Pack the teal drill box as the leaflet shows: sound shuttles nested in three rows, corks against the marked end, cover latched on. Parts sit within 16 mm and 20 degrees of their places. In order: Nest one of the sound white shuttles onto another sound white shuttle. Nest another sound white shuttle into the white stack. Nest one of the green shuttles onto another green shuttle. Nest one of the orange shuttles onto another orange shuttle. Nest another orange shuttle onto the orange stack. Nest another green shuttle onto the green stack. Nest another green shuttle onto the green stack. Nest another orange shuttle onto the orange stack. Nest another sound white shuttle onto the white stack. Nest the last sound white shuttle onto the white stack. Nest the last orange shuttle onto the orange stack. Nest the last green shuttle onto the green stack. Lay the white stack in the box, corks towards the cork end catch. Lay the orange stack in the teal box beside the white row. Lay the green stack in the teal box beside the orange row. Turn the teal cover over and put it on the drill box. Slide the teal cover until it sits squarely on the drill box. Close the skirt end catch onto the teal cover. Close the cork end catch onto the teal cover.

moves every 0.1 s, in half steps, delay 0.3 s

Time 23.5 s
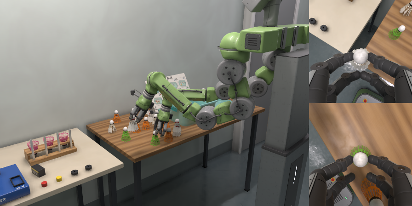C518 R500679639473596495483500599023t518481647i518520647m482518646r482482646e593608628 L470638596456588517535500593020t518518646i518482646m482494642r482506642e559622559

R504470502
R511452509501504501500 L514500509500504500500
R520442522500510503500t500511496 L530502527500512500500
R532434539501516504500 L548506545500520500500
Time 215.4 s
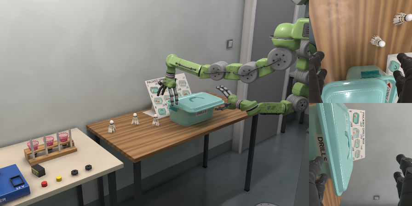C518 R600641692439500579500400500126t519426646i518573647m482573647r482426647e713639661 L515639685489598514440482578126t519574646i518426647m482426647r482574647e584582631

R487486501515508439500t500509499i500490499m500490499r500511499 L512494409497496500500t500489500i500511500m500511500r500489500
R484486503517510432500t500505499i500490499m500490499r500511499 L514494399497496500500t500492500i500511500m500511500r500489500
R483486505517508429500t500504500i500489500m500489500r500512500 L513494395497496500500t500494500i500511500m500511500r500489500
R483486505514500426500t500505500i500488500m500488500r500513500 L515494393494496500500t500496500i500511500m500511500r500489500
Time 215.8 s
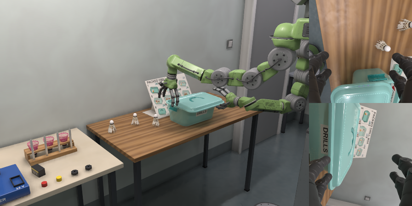C518 R598640693443511582472404493109t519439647i518564647m482564647r482437647e710639661 L516638673488598513439482577111t519563647i518436647m482437647r482564647e587589625

R484484506509492425500t500506500i500488500m500488500r500513497 L515494393494496500500t500495500i500511500m500511500r500489500
R485484508506488425500t500507500i500489496m500489496r500507499 L516492395494496500500t500493500i500511497m500511496r500489496
R487486506506486425500t500508500i500495500m500495500r500505497 L516492395496496498500t500492500i500505499m500504500r500496500
R487486506504482427500t500508499i500496497m500496497 L515492393496496498500t500491499i500505496m500504496r500496496
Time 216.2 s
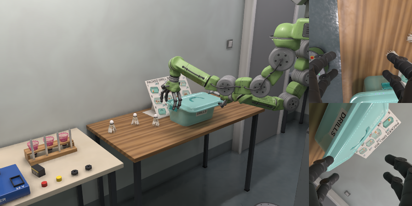C518 R594637694456528585428433484090t519445647i518550647m482550647r482451646e698636658 L518637651487598511437483576090t519555647i518449647m482450647r482551647e593598613

R485486508501476429500t500507497i500499500m500499500r500502500 L515494393494496500500t500492496i500502497
R485484508500470431500t500499500i500492497m500492497r500506499 L515494393494496500500t500501500i500506498m500507497r500493497
R485484508498468432500t500502498i500500499m500500499r500500499 L515494393496494501500t500499498i500500499m500500499r500500499
R485486508498466432500t500504500i500497499m500496499r500504499 L515492393496494501500t500498498m500499500r500501500
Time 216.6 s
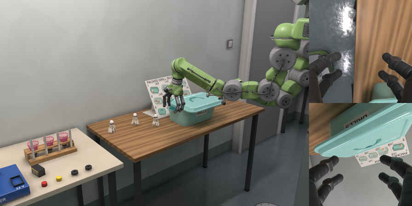C518 R591635696466546582406480472071t519455646i518542644m482542644r482459643e686631656 L521636629486599509435484574071t519545646i518458644m482458644r482542644e598601602

R485486508497464433500t500511499i500492500m500492500r500508499 L514492396
R485486508495458437500t500501498i500502500m500502500r500498500 L513494403496496498500
R485486508492452443500 L512494414496496498500
R485486508490450444500 L510494433
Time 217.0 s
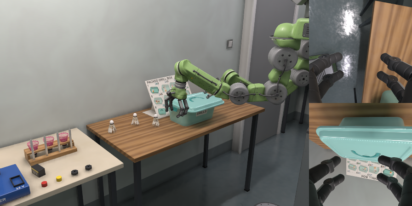C518 R588633697475562574417525450064t519459645i518538643m482538643r482462643e676625657 L523634606484599506433485572066t519542643i518460643m482460642r482540643e603603593

R487486509492448446500 L510496451497498500500
R487486509493446447500 L507496472
R485488508491444451500
R485488508491442454500
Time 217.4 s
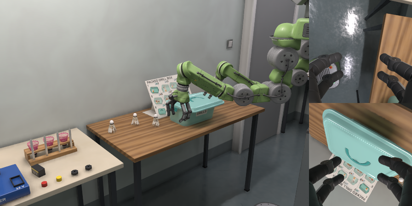C518 R584631698480575563455550426065t519459643i518540643m482540643r482460643e667619660 L524634590485599504431486571066t519541643i518459643m482459642r482541643e605602586

R487488509490438458500
R488486508489436461500
R488486508489436461500
R487486506491434465500
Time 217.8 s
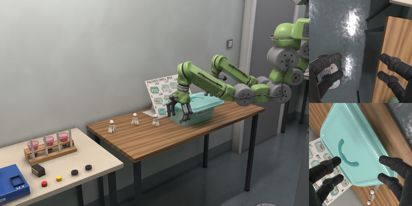C518 R581629699485585551508552415066t519459643i518541643m482541643r482459643e660612663 L525634587485599503431487571066t519541643i518459643m482459642r482541643e606602585

R488488508490432471500
R488488508490430474500e476484524 Le497498500
R488488508490430477500
R488488508491434481500
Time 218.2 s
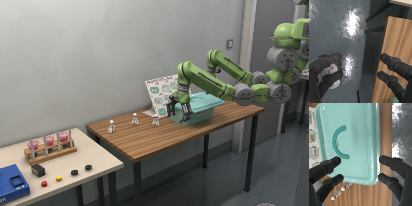C518 R577627700488592538559537429066t519459643i518541643m482541643r482459643e654605668 L525634588485599503431487571066t519541643i518459643m482459642r482541643e606602585

R490488506492444483500
R494490505495454486500
R496492504496466490500
R499496501496480496500
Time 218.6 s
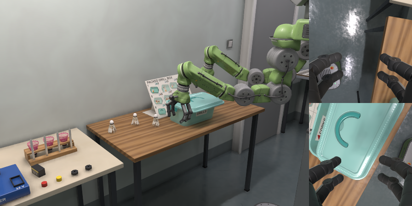C518 R574625702488596525591521464066t519459643i518541643m482541643r482459643e650601673 L525634588485599503431487571066t519541643i518459643m482459642r482541643e606602585

hold
hold
hold
hold
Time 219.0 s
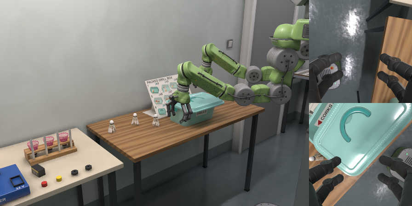C518 R573624702490597520598514484066t519459643i518541643m482541643r482459643e647597675 L525634587485599503431487571066t519541643i518459643m482459642r482541643e606602585

hold
L501498501
hold
L504498502
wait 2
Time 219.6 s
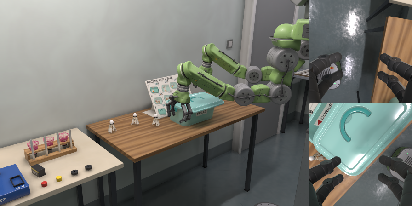C518 R573624702490597520598514484066t519459643i518541643m482541643r482459643e647598675 L525634588485599503431487571066t519541643i518459643m482459642r482541643e606602585

hold
B505497494
B514492484
B525485473
B534479463
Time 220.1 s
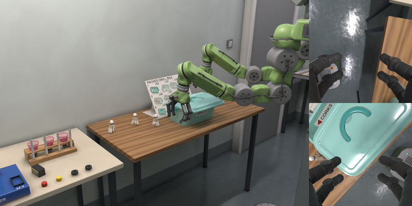C518 R573624702490597520598514484066t519459643i518541643m482541643r482459643e647598675 L525634588485599503431487571066t519541643i518459643m482459642r482541643e606602585

B541474455
B546472450
B548470447
B548470446
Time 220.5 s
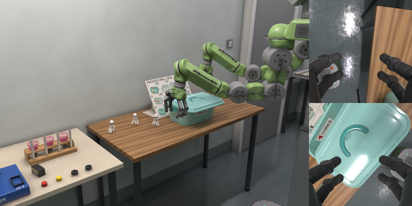C518 R577623719491597521596514477066t519459643i518541643m482541643r482459643e648598689 L521633609485599505436486576066t519541643i518459643m482459642r482541643e601602602

B545471449
B540475455
B533479463
B524485473
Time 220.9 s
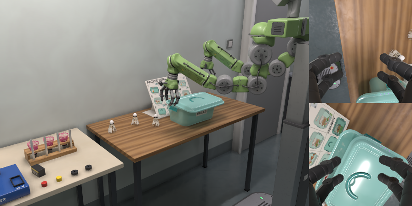C518 R587624761494597522592514462066t519459643i518541643m482541643r482459643e654598717 L515634660486599506448487585066t519541643i518459643m482459642r482541643e594602639

B515491483
hold
hold
hold
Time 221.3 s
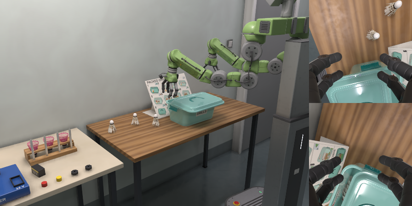C518 R600624788497598522587514453066t519459643i518541643m482541643r482459643e662598737 L518634696487599508458487590066t519541643i518459643m482459642r482541643e593602666

hold
hold
hold
hold
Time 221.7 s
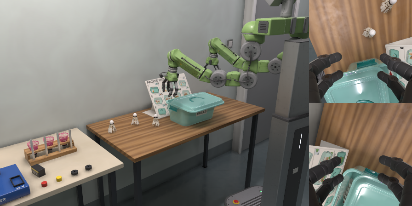C518 R602623789497597523586514452066t519459643i518541643m482541643r482459643e662598739 L518633698487599508459487590066t519541643i518459643m482459642r482541643e593602668

hold
hold
R509508484499506501500 L503510495500492497500
R518524476494514503500 L503524497502484493500
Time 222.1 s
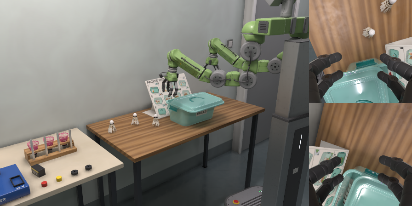C518 R602624790497597522586514451066t519459643i518541643m482541643r482459643e662598739 L518634699487599508459487590066t519541643i518459643m482459642r482541643e593602669

R525536467490520504500 L504534499502478490500
R526540463488524505500 L504534499500476492500
R529546458487526506500 L504530499500478492500
R531548454487526506500 L503524497502482493500
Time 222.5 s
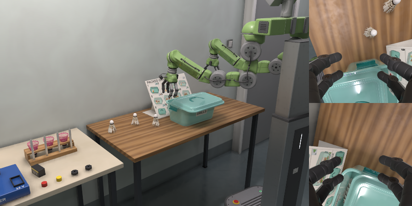C518 R603626787497598521584514447066t519459643i518541643m482541643r482459643e664599738 L518636698489599508454488588066t519541643i518459643m482459642r482541643e592603669

R529542458488524505500
R526538463490522504500 L503502497
R522530470491518502500
R515524478491514502500
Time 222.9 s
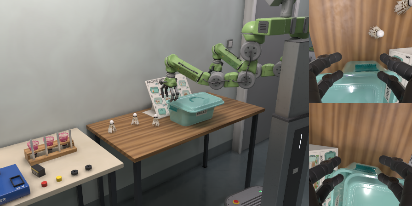C518 R608636779496599513572512432066t519459643i518541643m482541643r482459643e671606733 L518643698494600507440491579066t519541643i518459643m482459642r482541643e591605669

R509512489
Re507486493
R503498497500500500500e503482497 Le499502501
R503498497
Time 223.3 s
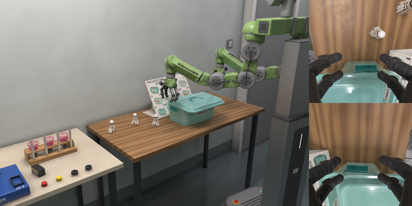C518 R612643772495600508562509422066t519459643i518541643m482541643r482459643e677610730 L518644698495600508439491579066t519541643i518459643m482459642r482541643e591606669

hold
R504502499t500503497i500498496m500498496r500503496 L506500497t500498497i500503496m500502496r500497496
R503512495t500505493i500496493m500496493r500505493 L512510495499498499500t500495493i500505493m500505493r500495493
R502526487t500505494i500496493m500496493r500505493 L519524491
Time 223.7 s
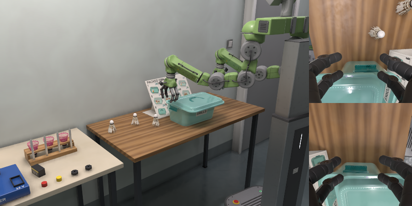C518 R613643771495600507561509421066t519459643i518541643m482541643r482459643e678608729 L518644698494600508439491579066t519541643i518459643m482459642r482541643e591606669

R503536479499498499500t500503495i500496493m500496493r500504493 L525536489497498500500t500496495i500504493m500504493r500496493
R504544475i500495494m500495494r500504494 L529542485497498500500i500504494m500504494r500496494
R504548475499498499500t500501499 L532544485499498499500
R504550475497496500500t500502498 L532546485499498499500t500498498
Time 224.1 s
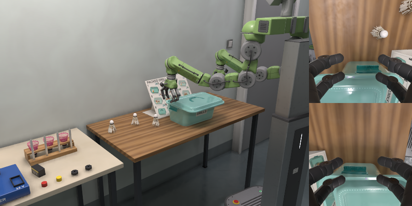C518 R613646770495600507561509421057t519464637i518536637m482536637r482464636e678610728 L520646697495600507438492578056t519537637i518464637m482464637r482536637e592608668

R500544479t500503496 L529542490499498499500t500497496
R498536483t500503498i500499499m500499499r500501499 L524536497t500498499i500502499m500502499r500498499
R495526488500500500500t500502501i500495498m500495498r500505498 L518528502t500498501i500506498m500506498r500494498
R495520491t500501499i500501500m500501500r500500501 L514520506t500499499i500500501m500500501r500500499
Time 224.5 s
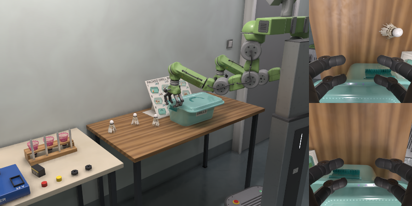C518 R613656765496600505563507423050t519466634i518531631m482531631r482468631e680615725 L525656694496600505437493578050t519534634i518468631m482468631r482532631e599614666

R493510493i500501500m500501500r500499501 L511512506i500498501m500498501r500502501
R493502493 L511502506i500497501m500497501r500503501
R495498491i500501500m500501500 L511496506
R495498491 L511496506
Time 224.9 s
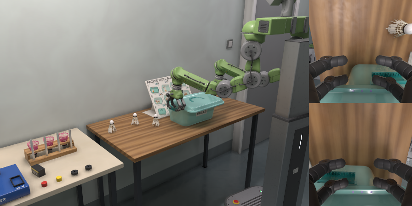C518 R612663763496600505563506423045t519469633i518529630m482529630r482471630e680617724 L529663694496600505437494577044t519531633i518472630m482472630r482528629e602618665

R496498493 L510498505
R497498494 L508498503
R499492496 L505492503
R496486498 L504486507499500499500
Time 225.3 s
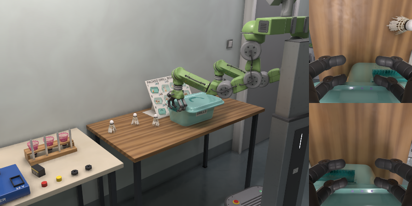C518 R610663761496600505563506423047t518469631i518531630m482531630r482469631e680617724 L531663696496600505437494577047t519531631i518469631m482469631r482531630e604618665

R493486504499500499500 L498486515
R489488512 L493490522
R486492518499502501500 L488494529500502500500
R486494518 L487496530
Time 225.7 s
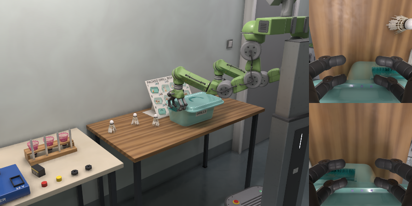C518 R609662761496600505563506423047t518469631i518531630m482531630r482469631e679616724 L531662696496600504437494577047t519531631i518469631m482468631r482531630e603618666

R485496519501502501500m500501501 L487496530500502500500
R485496519501502501500 L488498529500502500500
R486496518500502500500r500499499 L488498529503502500500
R486496518500502500500 L488498529503502500500r500501501
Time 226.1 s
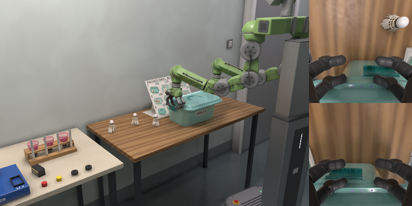C518 R607661765497600504562505422047t518469631i518531630m482531630r482469631e676614727 L528661701497600504438495578047t519531631i518469631m482468631r482531630e599616669

R485498516m500501500 L489498526500502500500
R487500512 L490500522
R490500509 L495500518r500501500
R493500507 L499502514
